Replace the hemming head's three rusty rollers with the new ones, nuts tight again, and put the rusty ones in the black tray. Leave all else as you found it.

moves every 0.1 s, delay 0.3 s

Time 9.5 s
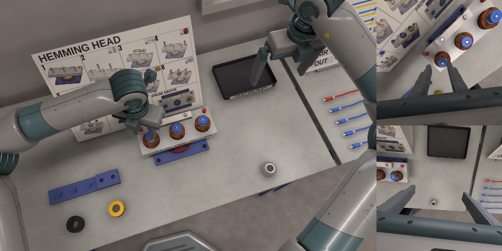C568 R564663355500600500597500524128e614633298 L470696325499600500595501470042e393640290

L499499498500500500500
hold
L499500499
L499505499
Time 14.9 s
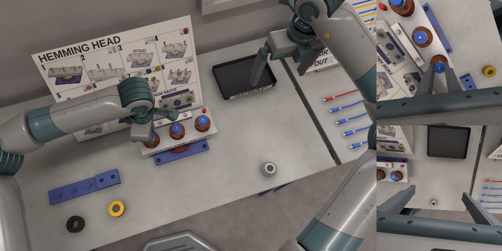C568 R564663355500600500597500523128e614633298 L472703325500600500504500400026e394642291

L499499499500436500500
L499499499500436500500
L499499499500436501500e503489498
L499499499500437501500
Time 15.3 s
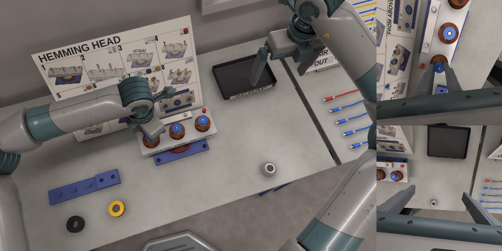C568 R564663355500600500597500524128e614633298 L472703325500600500580500439026e395638291

L499499499500436501500
L499499499501436501500
L499499499501436501500e505486498
L499499499500437501500
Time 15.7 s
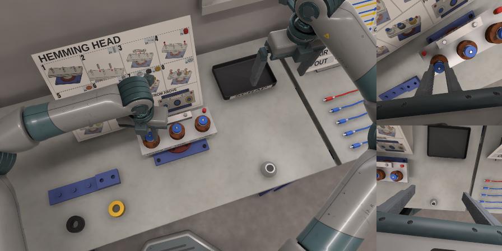C568 R564663355500600500597500523128e614633298 L472703325500600499600500504026e395635290

L499499499500437501500
L499499499500436501500e505486497
L499499499500440501500
L499499499500458500500
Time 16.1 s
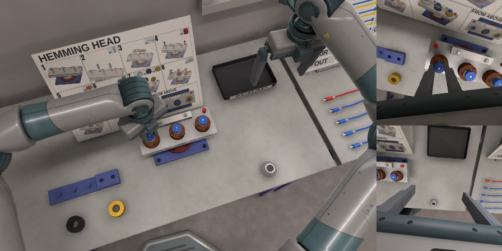C568 R564663355500600500597500524128e614633298 L472703325500600500567500574026e395631289

hold
L499499499500494500500
hold
hold
